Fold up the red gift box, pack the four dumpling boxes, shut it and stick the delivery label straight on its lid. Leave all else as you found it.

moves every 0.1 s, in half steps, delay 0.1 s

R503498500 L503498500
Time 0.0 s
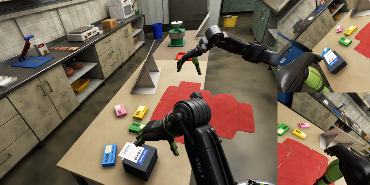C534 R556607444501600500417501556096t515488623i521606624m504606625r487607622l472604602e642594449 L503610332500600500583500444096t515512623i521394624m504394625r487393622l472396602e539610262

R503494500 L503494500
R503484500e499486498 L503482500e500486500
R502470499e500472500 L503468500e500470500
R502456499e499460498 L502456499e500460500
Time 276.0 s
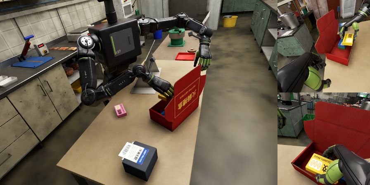C534 R528633439530588536576501435053t515512624i521580625m504580625r488579621l472579609e420614420 L579619481466594499496500600042t515482624i521425626m504425626r487425622l472422610e573567576

R596496510499520498500t499521497
R558498506
R517498502
hold
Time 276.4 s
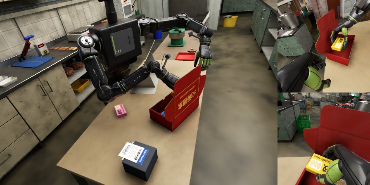C534 R545632441534588532569500428053t515512624i521580625m504580625r488580621l472579609e440615426 L579619481466594498496500600042t515482624i521425626m504425626r487425622l472422610e573567576

hold
hold
hold
R503522500e498502501
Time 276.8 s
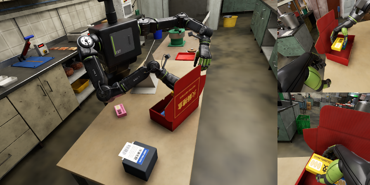C534 R545632441534588532569500428053t514512624i521580625m504580625r488580621l472579609e440615426 L579619481466594498496500600042t515482624i521425626m504425626r487425622l472422610e573567576

R506546501
R502564499
R498570501
R497572500
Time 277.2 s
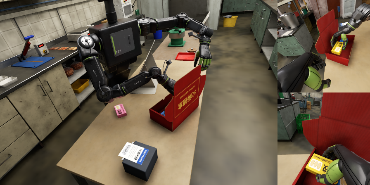C534 R546643441534588532569500428053t514512624i521580625m504580625r488580621l472579609e438617428 L579619481466594498496500600042t515482624i521425626m504425626r487425622l472422610e573567576

R498568501
R498558501
R496542501t501521497i499487499e496508508
R497526500
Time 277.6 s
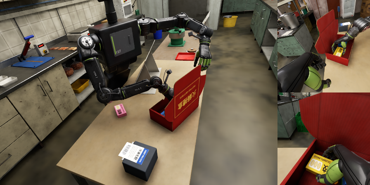C534 R546658441534588532569500428053t514512624i521580625m504580625r488580621l472579609e436622433 L579619481466594498496500600042t515482624i521425626m504425626r487425622l472422610e573567576

R497516500
R496510501
hold
hold
R497498500500500500500
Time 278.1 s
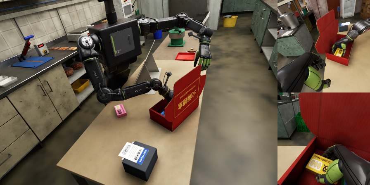C534 R546660441534588532569499428053t515512624i520580626m504580625r488579621l473579609e436623433 L579619481466594498496500600042t515482624i521425626m504425626r487425622l472422610e573567576

hold
hold
hold
R497496500500500500500
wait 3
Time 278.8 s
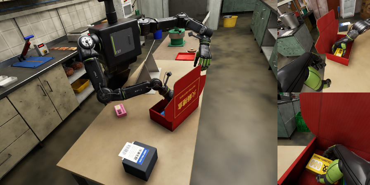C534 R546660441534589531570499428053t515512624i520580626m504580625r488579621l473579609e436622433 L579619481466594498496500600042t515482624i521425626m504425626r487425622l472422610e573567576

Rt501520497i500488498l499499500
R498498501t500510499i500494499m500497499r500499500l499500500
Rt500499500i500501500m500501500r500501500l500501500
Rt500498500i500503500m500503500r500503500l501502500
Rt500496500i500504500m500505500r500505500l501502500
Rt500491500i500510500m500510500r500510500l500511499
Rr500509500l500509499
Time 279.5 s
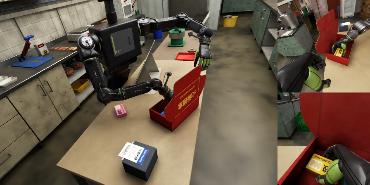C534 R546660441534589531570499428057t515510624i521582625m504582625r488581621l473580609e436622433 L579619481466594498496500600042t515482624i521425626m504425626r487425622l472422610e573567576

Rt500495500i500506500
Rl500501500
Rt500501500
hold
R496492501502502499500l500501500
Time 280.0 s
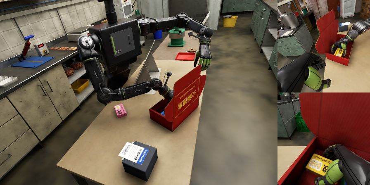C534 R546660441534589531569499428074t515502624i521591626m504591625r488591621l473590609e436622433 L579619481466594498496500600042t515482624i521425626m504425626r487425622l472422610e573567576

R494482499503502500500
R494456499l499502499
R497424500
R497408500
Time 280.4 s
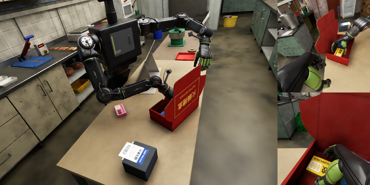C534 R546654441534588532569500427073t515503624i521591626m504591625r488591621l473591608e436622432 L579619481466594498496500600042t515482624i521425626m504425626r487425622l472422610e573567576

R498404501l500499500e521468474
R498426501l501499501
R497464500
hold
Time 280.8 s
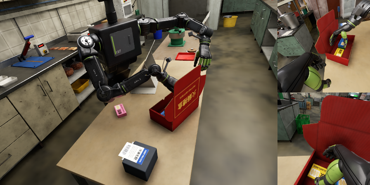C534 R546637441534588532569500427073t515503624i521591626m504591625r488591621l473592608e439616427 L579619481466594498496500600042t515482624i521425626m504425626r487425622l472422610e573566576

Rl500501500
Rt500498500i500502500m500502500r500502500l499503499
R471500502500492500500t500488499i500509500m500512500r500509500l499511495
R432502504500478500500r500509500
R405504504500468500500i500505500r500508500
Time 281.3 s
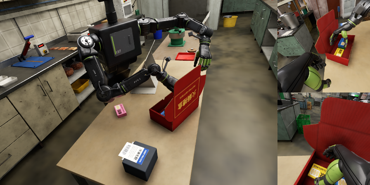C534 R544637441533588533570500429080t515499624i521594626m504594625r488594621l472595607e437616426 L579619481466594498496500600042t515482624i521425626m504425626r487425622l472422610e573567576

R398504505500464500500i500504500r500506500
R398502505502464499500
R401502505502466499500r500502500
R402502507500466500500e407464473
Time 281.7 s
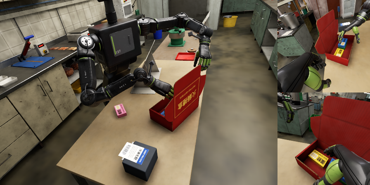C534 R523638442524588540586500448096t515491623i521602625m504603625r488604622l472602603e416614420 L579619481466594498496500600042t515482624i521425626m504425626r487425622l472422610e573567576

R400502508500464500500
R399500506501464502500
R399500506501464502500
R401502505500464500500
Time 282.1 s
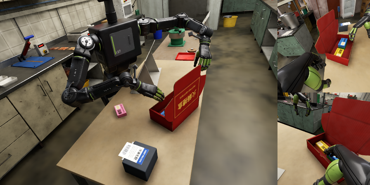C534 R501639444513588545596500472096t515491623i521603625m504603625r488604622l472602603e396606415 L579619481466594498496500600042t515482624i521425626m504425626r487425622l472422610e573567576

R401502505500464500500
R399502506501464502500
R399504506501466502500
R400506508502466499500
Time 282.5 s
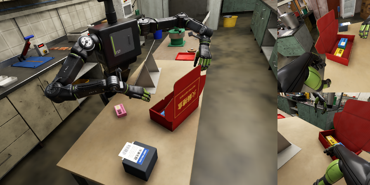C534 R479639445501589546600500498096t515491623i521603625m504603625r488604622l472602603e379596416 L579619481466594498496500600042t515482624i521425626m504425626r487425622l472422610e573567576

R402508507502464499500
R402508507501464502500
R402510507501466502500
R426506506500474500500
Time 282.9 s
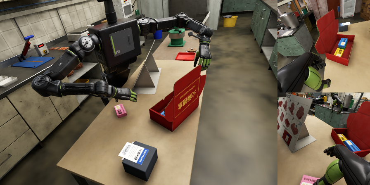C534 R458641446489588546597500523096t515491623i521603625m504603625r488604622l472602603e366586419 L579619481466594498496500600042t515482624i521425626m504425626r487425622l472422610e573567576

R467502503
hold
hold
R499504498t500501501m500498500r500499500l500499501
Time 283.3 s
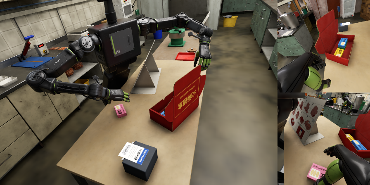C534 R448642447485589544594499534096t515491623i521603625m504603625r488604622l472602603e362581421 L579619481466594499496500600042t515482624i521425626m504425626r487425622l472422610e573567576

R496532498t500515501i500487500m500488500r500488500l500491504
R494562499m500488500r500488500
R496572501i500489500m500488500r500488500l500493503
R497564500t500509499i500490499m500488500r500488500l500490503
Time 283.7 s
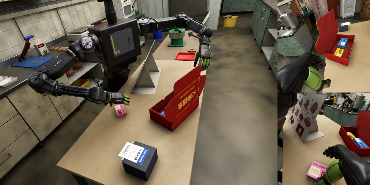C534 R448649446484588544594500534075t515502625i521592626m504593625r488594622l472595607e363584422 L579619481466594498496500600042t515482624i521425626m504425626r487425622l472422610e573567576

R497550500t500511500i500488500m500488500r500488500l500489502
R498536501t500506500i500490500m500490500r500489500
R501518502t501500500m500495500r500495500l500495500
R498506501t500505500i500499500m500501500r500496500l500495500
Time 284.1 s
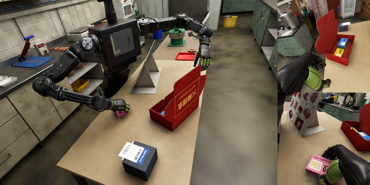C534 R448661446484588544594500534055t515511625i521581625m504581625r488581622l472583609e365590422 L579619481466594499496500600042t515482624i521425626m504425626r487425622l472422610e573567576

Rt500515499i500497500m500501500r499500500
Rt500523497i500493499m500498499r499500500
Rt500522497i500491499m500495499r499499500
Rt500522497i500488499m500493499
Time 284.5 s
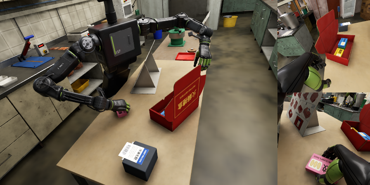C534 R448661447485589544594499534054t516511625i521580626m504581625r488580621l472579609e365591423 L579619481466594498496500600042t515482624i521425626m504425626r487425622l472422610e573567576

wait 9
Rt499522496i500489498r499499501l501499500
hold
hold
R496496501
R496486501
R497466500
R500446500
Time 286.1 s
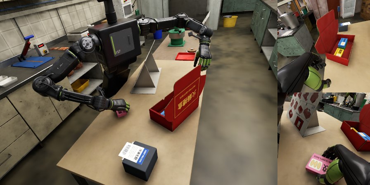C534 R448660447485589544594499534053t515512624i521580625m504580625r487580622l473579609e364590423 L579619481466594499496500600042t515482624i521425626m504425626r487425622l472422610e573567576

R498424501
R501408502
R516410501501504502500
R536422500501510502500
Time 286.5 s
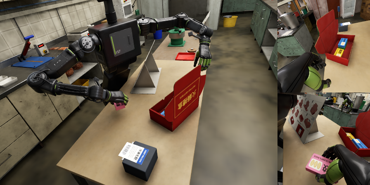C534 R448642446485589544594500534053t515512624i521580625m504580625r487580622l473579609e362583422 L579619481466594499496500600042t515482624i521425626m504425626r487425622l472422610e573567576

R563450497500522500500
R586476494500532500500e543532477
R599490495502536499500
R604496494502538499500t499521497r500497500l500499500
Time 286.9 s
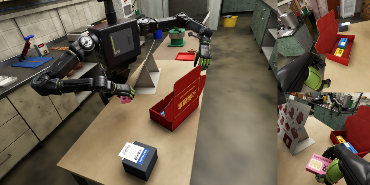C534 R464633445492588546599500516053t515512624i521580625m504580625r487580622l473579609e368585418 L579619481466594498496500600042t515482624i521425626m504425626r487425622l472422610e573567576

R604498494499538498500
R602496495499538498500
R602496495499538498500
R602498495499538498500
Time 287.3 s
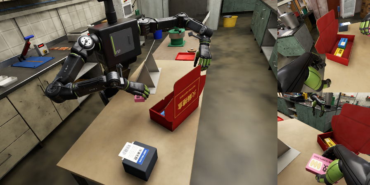C534 R487633444505588547599500488053t515512624i521580625m504580625r487580622l473580609e383596414 L579619481466594499496500600042t515482624i521425626m504425626r487425622l472422610e573566576

R604498494499538498500
R604498494499540498500
R602498495500538500500
R602498495500538500500
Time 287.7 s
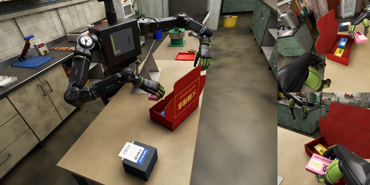C534 R508633443516588544593500464053t515512624i521580625m504580625r487580622l473580609e403606414 L579619481466594499496500600042t515482624i521425626m504425626r487425622l472422610e573566576

R602498495499538498500
R602498495499538498500
R602498495499538498500
R595498496500536500500e601504536
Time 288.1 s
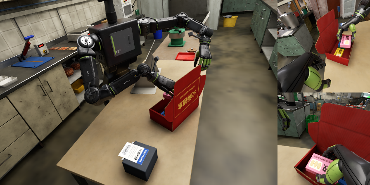C534 R531633442528588538580501440053t515512624i521580625m504580625r487580622l473580609e426612419 L579619481466594499496500600042t515482624i521425626m504425626r487425622l472422610e573566576

R557500499500522500500e563498523
R517500499497508500500
hold
hold
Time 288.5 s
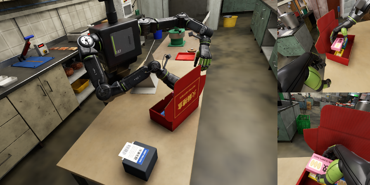C534 R546633441534588532569500428053t515512624i521580625m504580625r487580622l473580609e440612424 L579619481466594499496500600042t515482624i521425626m504425626r487425622l472422610e573566576

hold
hold
R500524503
R500552503
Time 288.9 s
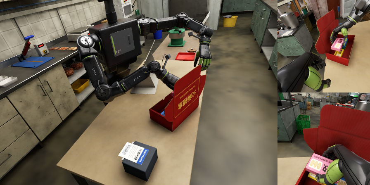C534 R545633441534588532569500428053t515512624i521580625m504580625r487580622l473580609e440612424 L579619481466594498496500600042t515482624i521425626m504425626r487425622l472422610e573566576

R498568501
R497570500
R496564501
R497550500
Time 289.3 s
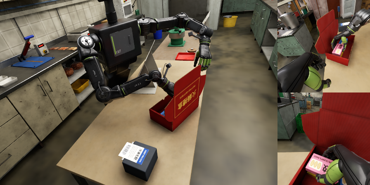C534 R546647441534588532569500428053t515512624i521580625m504580625r487580622l473580609e437618428 L579619481466594498496500600042t515482624i521425626m504425626r487425622l472422610e573566576

R497532500e499506506
R497520500
hold
Rr501497499l499499500
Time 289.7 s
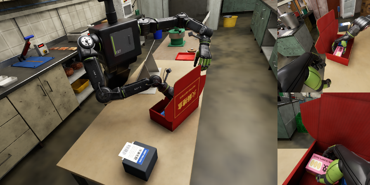C534 R546655441534588532569499428053t515512624i521580625m504580625r487580622l473579609e436620430 L579619481466594498496500600042t515482624i521425626m504425626r487425622l472422610e573567576

R497504500
hold
R497498500500500500500
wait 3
R497496500
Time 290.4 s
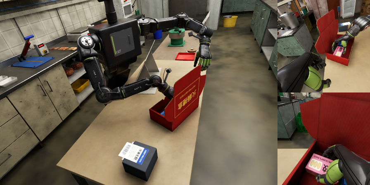C534 R546655441534588532569500428053t515512624i521580625m504580625r488580621l472579609e436620429 L579619481466594498496500600042t515482624i521425626m504425626r487425622l472422610e573567576

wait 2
R498498501m501495499r500498500l500498500
Rt499521497
Rt499510499i500495500m500497500r500499500l500499500
Rt500499500i500501500m499500500r500500499l500501500
Rt500498500i500502500m499502500r500502500l500502500
Rt500496500i500504500m500504500r500505500l500502500
Rt500491500i500510500m500511500r500511500l500513499
Rm500509500r500509500
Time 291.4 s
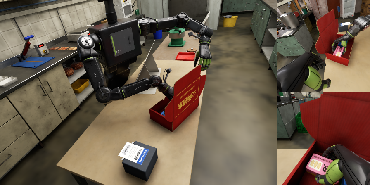C534 R546654441534588532569500428058t515509624i521582625m504582625r488582621l472581609e436620430 L579619481466594498496500600042t515482624i521425626m504425626r487425622l472422610e573567576

Rt500495500i500506500m500506500
hold
Rt500501500
hold
R497492500
R496484501
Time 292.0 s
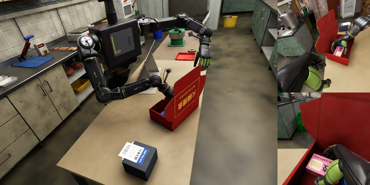C534 R546654441534588532569500428073t515502624i521591625m504591625r488591621l472593608e436620430 L579619481466594498496500600042t515482624i521425626m504425626r487425622l472422610e573567576

R496468501
R497450500
R497432500
R497424500
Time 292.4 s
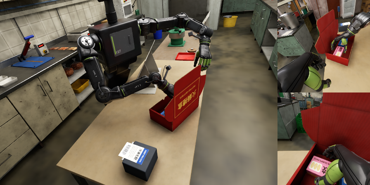C534 R545650441534588532569500428073t515503624i521591625m504591625r488591621l472593608e437618428 L579619481466594498496500600042t515482624i521425626m504425626r487425622l472422610e573567576

R498442501
R498472501
hold
R497498500
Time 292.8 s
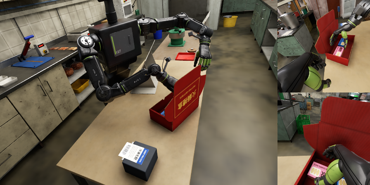C534 R546637441534588532569500428073t515503624i521591625m504591625r488591621l472593608e439615426 L579619481466594498496500600042t515482624i521425626m504425626r487425622l472422610e573567576

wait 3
R497496500
hold
hold
R496496501t500499500i500501500m500501500r500502500l500501500 L498498497500498500500t500501500r500499500
R494484502497500500500t500487499i500513500m500513500r500512500l500508496e503490490 L507498482499492506500t500513500i500488500m500488500r500487500l500488500
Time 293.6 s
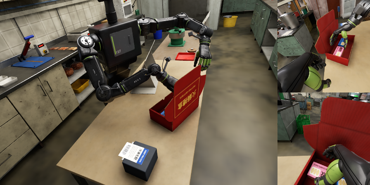C534 R546637441534588532569500428073t515503624i521591625m504591625r488591621l472593608e439615426 L579619481466594498496500600042t515482624i521425626m504425626r487425622l472422610e573567576

R490472503493496498500i500512500r500511500 L515500466498484511500t500516500i500485500m500485500r501485500l501488499
R485472504485490497500r500508500l500509496 L518502458498478514500t500513500r500487500
R479482506476484495500i500502500m500504500r500504500 L519500455495478514500m500494499l500496498
R474486509471480495500 L518500458495478514500r500498500
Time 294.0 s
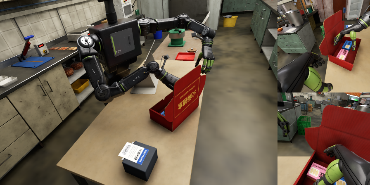C534 R544633441534590528572494430096t515490624i521603625m504603625r488602622l473599605e438613423 L582620475460591494485500599069t515495625i521411626m504411626r488411622l473413610e574568572

R473488511471480495500 L517500459497478512500l499494498
R473488508472482493500 L517500459497478512500
R475488507472482493500 L518500458497478512500
R475490507472480493500 L518502458497478512500
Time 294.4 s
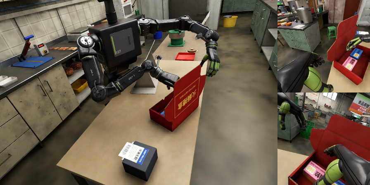C534 R539630442535593513580477444096t515490623i521602625m504605626r488604622l472603603e433612420 L586620465452586484469501595073t515497625i521410626m504409625r487409622l473410609e576570566

R475490507472480493500 L518502458497480512500
R476490505472482493500 L518502458497480512500e506504462
R477492500472482493500 L518500458497478512500
R475494494474482492500 L518500458497478512500
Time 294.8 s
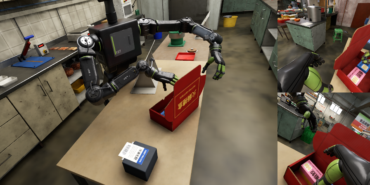C534 R534629443539592499585463463096t515490623i521602625m504605626r488604622l472603603e427610418 L591621456447581474455499589073t515497625i521410626m504409625r488409622l473409609e577572558

R472496486477484487500 L517502459497478515500
R469502469483490478500e430502493 L516500458495478514500
R467508450490494470500 L517500459497478512500
R467512437492494466500 L517500459497478512500
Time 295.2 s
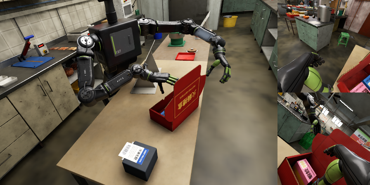C534 R529628439549586488584449479096t515490623i521602625m504605626r488604622l472603603e416609415 L595621446443573463442495581073t515497625i521410626m504409625r488409622l473409609e578574552

R470514437493494468500 L515500461497480512500
R481510462497496480500 L509500476498488507500
R492504486
L500498503500498500500
